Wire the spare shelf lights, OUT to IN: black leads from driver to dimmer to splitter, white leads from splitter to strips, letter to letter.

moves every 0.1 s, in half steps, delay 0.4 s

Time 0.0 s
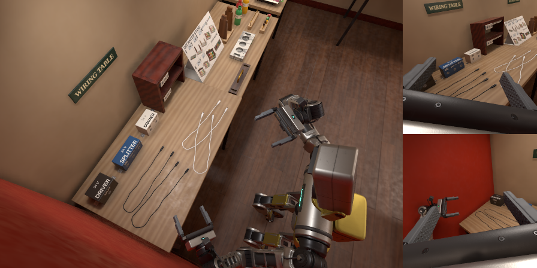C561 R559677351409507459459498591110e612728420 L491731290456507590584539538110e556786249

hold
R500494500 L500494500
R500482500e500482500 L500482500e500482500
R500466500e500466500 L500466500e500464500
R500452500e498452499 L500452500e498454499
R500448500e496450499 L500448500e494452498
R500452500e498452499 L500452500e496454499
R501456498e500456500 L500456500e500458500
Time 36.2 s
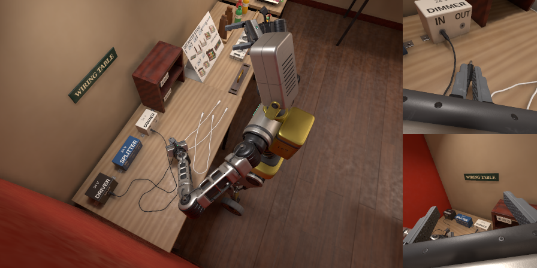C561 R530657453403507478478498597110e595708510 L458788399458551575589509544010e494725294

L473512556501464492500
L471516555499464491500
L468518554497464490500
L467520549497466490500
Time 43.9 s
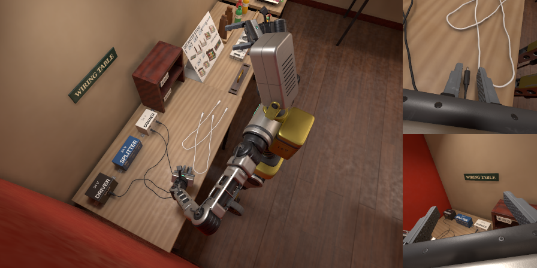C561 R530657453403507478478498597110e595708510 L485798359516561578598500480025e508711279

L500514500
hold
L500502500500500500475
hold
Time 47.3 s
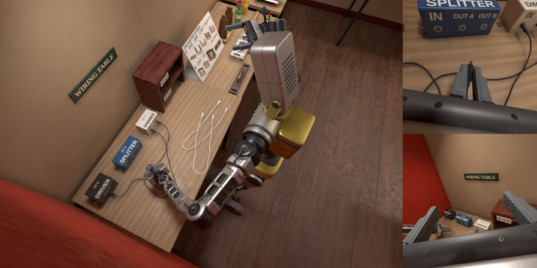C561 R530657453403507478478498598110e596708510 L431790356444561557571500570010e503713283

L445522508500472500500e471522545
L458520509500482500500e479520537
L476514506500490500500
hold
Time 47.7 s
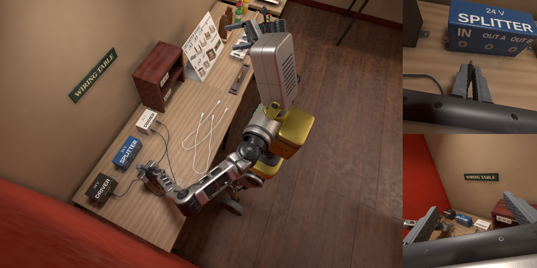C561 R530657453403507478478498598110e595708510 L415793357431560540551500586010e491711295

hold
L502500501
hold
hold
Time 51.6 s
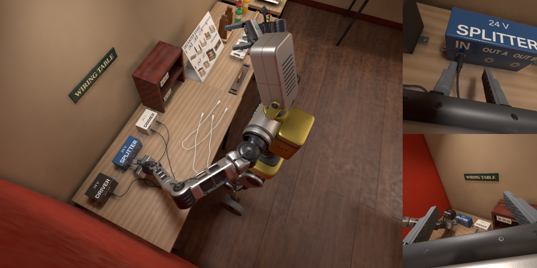C561 R530657453403507478478498597110e595708510 L413792362430561537547500588044e487712301

L598488573502532501500
L597492575502532501500
L595494575501530498500
L595494575500530500500
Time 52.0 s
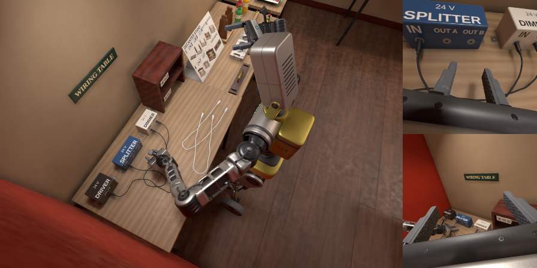C561 R530657453403507478478498597110e595708510 L434787375439561551565501576044e492711294

L596496577500530500500
L595498579502530501500
L594500578503530499500
L594502576501530498500
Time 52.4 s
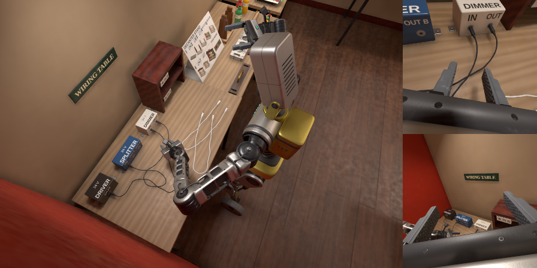C561 R530657453403507478478498597110e595708510 L454785391452560564580500560044e490712296

L594504576500530500500e468510575
L594504578500530500500
L594506578502530501500
L592508578502530501500
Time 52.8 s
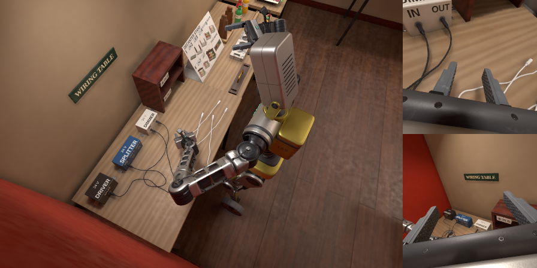C561 R530657453403507478478498598110e595708510 L474785408467560573591500541044e484715305

L592512578500530500500
L592514578501530498500
L588520576501530498500
L584524570500530500500
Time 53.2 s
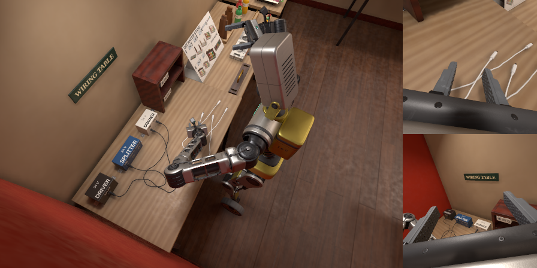C561 R530657453403507478478498598110e595708510 L494786425484559579598500520044e478717322

L567530555502524501500
L545532537502518501500
L521524517500510500500
L507510505
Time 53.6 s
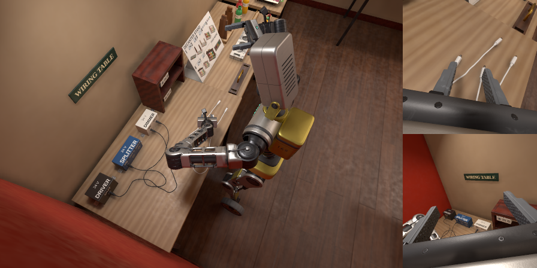C561 R530657453403507478478498598110e595708510 L513790442502559581600500498044e476722343

hold
hold
hold
hold
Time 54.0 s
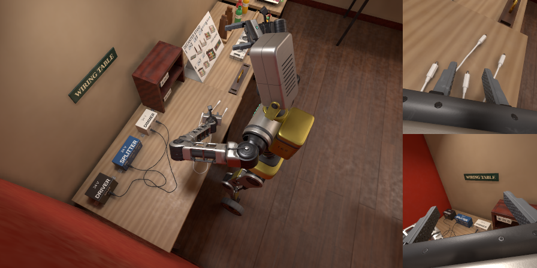C561 R530657453403507478478498597110e595708510 L521795449511559580599500487044e478727354

hold
L499500497
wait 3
L502520501501502498481
L503540499503502499500
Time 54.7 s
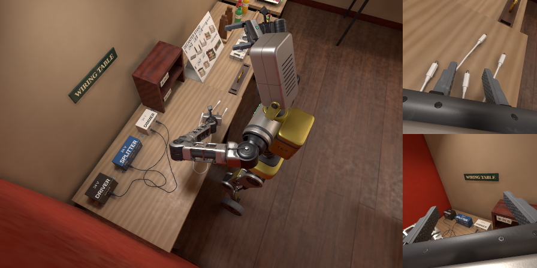C561 R530657453403507478478498597110e595708510 L521795449510559580599500487044e478727354

L501544498
L498534499
L500522500
L502512501
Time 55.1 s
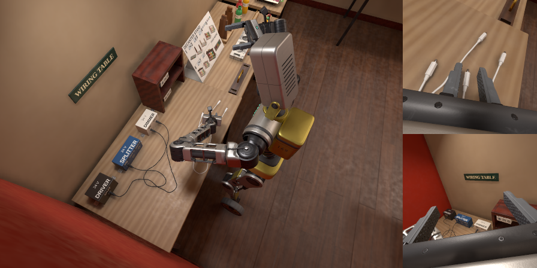C561 R530657453403507478478498597110e595708510 L521798449512558580599500486025e479728354

L500504500
hold
L500502500500500500475
hold
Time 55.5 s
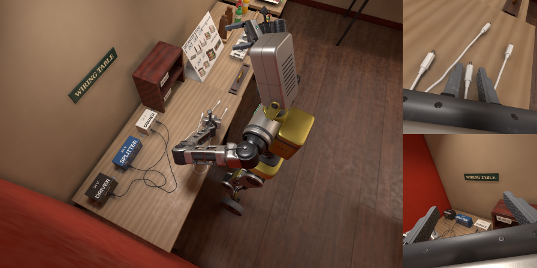C561 R530657453403507478478498597110e595708510 L521804449511558581599500486025e481735352

hold
hold
hold
hold
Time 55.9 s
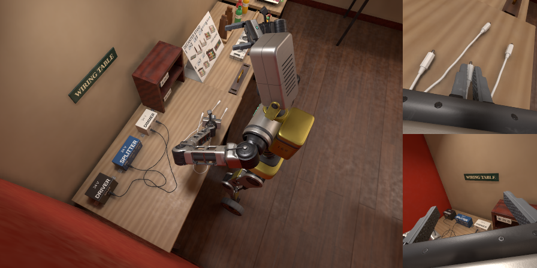C561 R530657452403507478478498597110e595708510 L521804449512558581599500486010e481736352

L492480493498496499500
L479458483498490499500
L452448464500480500500
L432452445500472500500
L415460434500468500500
L410468429500468500500
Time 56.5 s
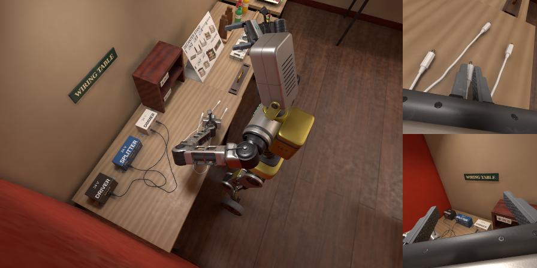C561 R530657453403507478478498597110e595708510 L521803448511558581599500487010e481734352

L409478427500466500500
L406484428500466500500
L404490427499466502500
L405492425499468502500
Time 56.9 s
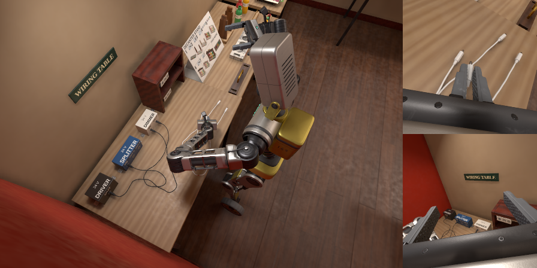C561 R530657452403507478478498597110e595708510 L508793437496558581600500505010e477726338

L405496425500468500500
L405498425500466500500
L403502425500466500500
L402502427500466500500
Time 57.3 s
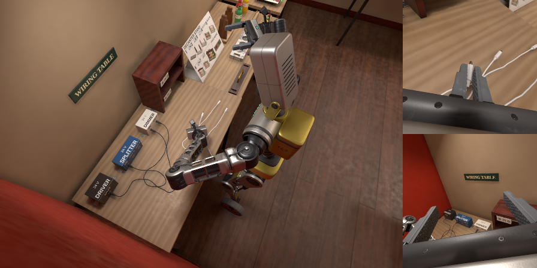C561 R530657453403507478478498597110e595708510 L488789421476558578596500530010e479722319

L402504427500466500500
L404506427499466502500e515488474
L402508428499466502500
L401508430500466500500
